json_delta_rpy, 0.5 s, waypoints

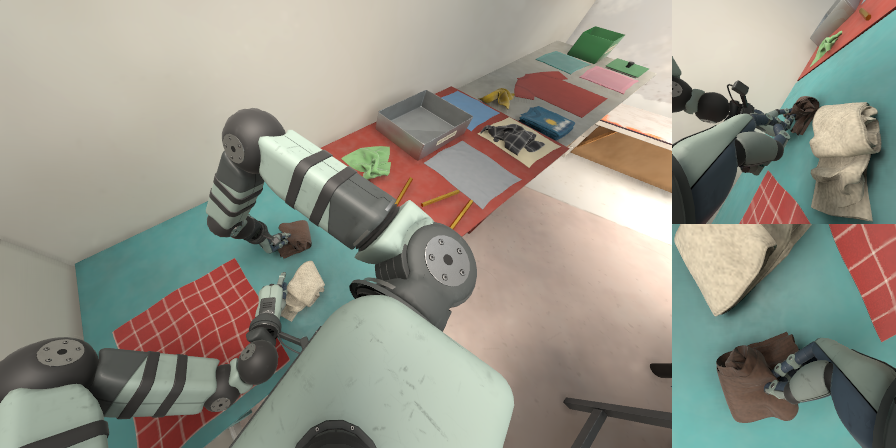R 439 -229 841, -11 -83 -55, 8 54 -84, 3, tips 14 26 106, 19 42 105, 3 41 106, -10 38 102. L 310 -87 878, 26 -25 -93, -64 67 -36, 0, tips 27 -66 79, 24 -92 102, 5 -34 53, -8 -32 49. Base. Head -52 58. Camera 97 -54 1491, 32 -42 -85, -79 -62 0

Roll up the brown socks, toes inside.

{"right": {"position": {"x": 0.1, "y": 1.6, "z": -5.1}, "rotation": {"roll": 0.6, "pitch": 0.0, "yaw": 0.8}, "grip": 0.00, "thumb": {"thumb_x": 0.0, "thumb_y": 20.2, "thumb_z": -6.6}, "index": {"index_x": -2.2, "index_y": -8.7, "index_z": -3.4}, "middle": {"middle_x": 0.7, "middle_y": -6.2, "middle_z": -3.4}, "ring": {"ring_x": -0.3, "ring_y": -0.2, "ring_z": 0.2}}, "left": {"position": {"x": 0.0, "y": -0.2, "z": 0.0}, "rotation": {"roll": 0.1, "pitch": 0.0, "yaw": 0.0}, "thumb": {"thumb_x": -0.1, "thumb_y": 0.1, "thumb_z": 0.1}, "index": {"index_x": -0.2, "index_y": 0.7, "index_z": -0.1}, "middle": {"middle_x": 0.0, "middle_y": 0.0, "middle_z": -0.1}, "ring": {"ring_x": 0.0, "ring_y": 0.0, "ring_z": -0.1}}}
